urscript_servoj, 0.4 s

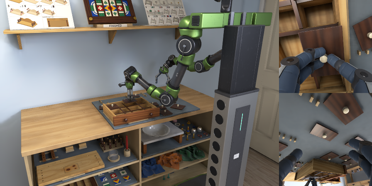R joints -8 48 49 43 -75 156, 707 -1 138, -32 38 -87, -77 -64 1, 83, tips 0 -51 146, 12 49 147, -12 50 146. L joints 28 13 106 26 -89 142, 534 412 110, -1 0 -100, 96 -27 -1, 3, tips 0 11 145, 12 -9 147, -12 -9 147. Torso joints 676. Base. Camera -987 1109 723, 84 -43 -32, -46 -89 -1
servoj([-0.1377, 0.8292, 0.8563, 0.7568, -1.3012, 2.7194]) # right
rq_move(86) # right
set_thumb([0.000, -0.051, 0.146]) # right
set_index([0.012, 0.049, 0.147]) # right
set_middle([-0.012, 0.050, 0.146]) # right
servoj([0.4967, 0.2265, 1.8567, 0.4596, -1.5522, 2.4859]) # left
rq_move(249) # left
set_thumb([0.000, 0.011, 0.145]) # left
set_index([0.012, -0.009, 0.147]) # left
set_middle([-0.012, -0.009, 0.147]) # left
set_torso([0.676])
set_base([0.000, 0.000, 0.0000])

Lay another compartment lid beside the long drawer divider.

servoj([-0.1377, 0.8286, 0.8573, 0.7566, -1.3015, 2.7199]) # right
rq_move(85) # right
set_index([0.012, 0.050, 0.147]) # right
set_middle([-0.012, 0.050, 0.147]) # right
servoj([0.4770, 0.2141, 1.8138, 0.4131, -1.5134, 2.4862]) # left
rq_move(255) # left
set_thumb([0.000, 0.007, 0.144]) # left
set_index([0.012, -0.005, 0.145]) # left
set_middle([-0.012, -0.006, 0.145]) # left
